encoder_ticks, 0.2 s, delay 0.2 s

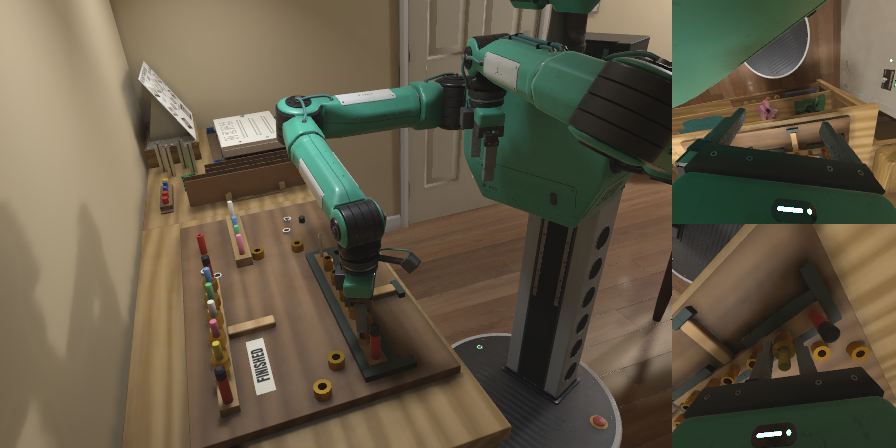R joints 94 21 -103 95 -88 79 -60, 581 -38 82, 0 0 -100, 74 68 0, 30. L joints 113 7 -76 129 119 -88 82, 247 -37 294, -1 0 -100, 67 74 -1, 110. Torso joints 622. Base. Camera 1006 484 678, -51 -70 -50, -78 62 -8
3119,2291,879,3127,1051,2942,1369,30,3336,2132,1186,3510,3398,1046,2978,110,622,0,0,2048

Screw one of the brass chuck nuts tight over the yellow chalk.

3124,2288,869,3124,1057,2929,2001,20,3335,2133,1185,3511,3397,1047,2978,110,623,0,0,2048
